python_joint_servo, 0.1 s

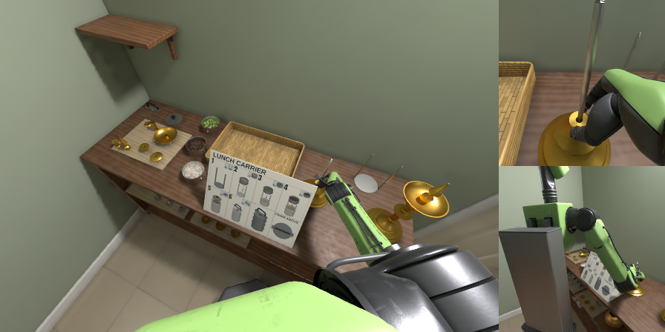R joints -6 31 84 -42 85, 481 -427 105, 40 19 -89, 45 -89 2, 14, tips 15 26 124, 15 66 125, 6 45 63, -10 43 56. Torso joints 919. Base. Head -14 54. Camera 122 -19 845, 57 -14 -81, -24 -97 0
arm.servo_j([-0.103, 0.544, 1.468, -0.738, 1.489])
arm.gripper.move(0.014)
arm.move_thumb(0.015, 0.026, 0.124)
arm.move_index(0.015, 0.066, 0.125)
arm.move_middle(0.006, 0.045, 0.063)
arm.move_ring(-0.010, 0.043, 0.056)
torso.move(0.919)
base.move(0.000, 0.000, 0.000)
head.move(-0.242, 0.942)

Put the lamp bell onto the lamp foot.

arm.servo_j([-0.090, 0.520, 1.387, -0.649, 1.449])
arm.gripper.move(0.000)
arm.move_thumb(0.019, 0.057, 0.112)
arm.move_index(0.021, 0.037, 0.113)
